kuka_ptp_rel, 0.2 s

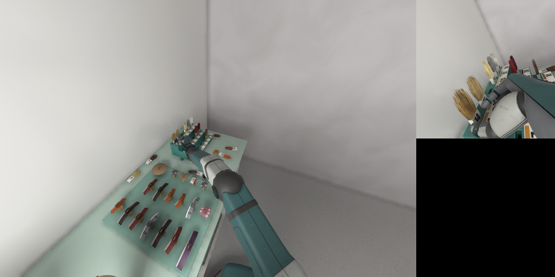R joints -52 69 53 -15 77, 576 710 125, -1 93 -36, 100 1 0, 19, tips 15 23 124, 16 70 125, 6 44 73. Torso joints 478. Base. Head 26 39. Camera 17 210 731, 70 34 -63, 43 -90 0

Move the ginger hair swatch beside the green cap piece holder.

PTP_REL {A1 0.54, A2 -2.68, A3 4.86, A4 -2.30, A5 -0.06}
GRIP(19.0)
